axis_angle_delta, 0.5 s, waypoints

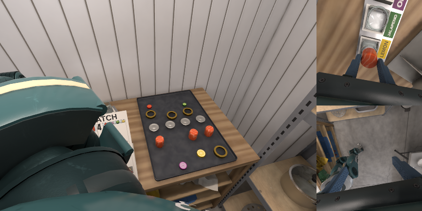R 113 -427 437, 0 0 -100, -34 -94 0, 110. L -23 752 134, 0 0 -100, -7 -100 0, 40. Base. Head 50 42. Camera 83 64 635, 48 57 -67, 77 -64 0

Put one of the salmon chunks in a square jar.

right position: 0.0 0.0 0.0
left position: 0.1 0.0 -3.2; rotation: 0.87 -0.46 -0.19 0.1; gripper: 3.8
base: 0.0 0.0 0.0
head: -0.1 0.0
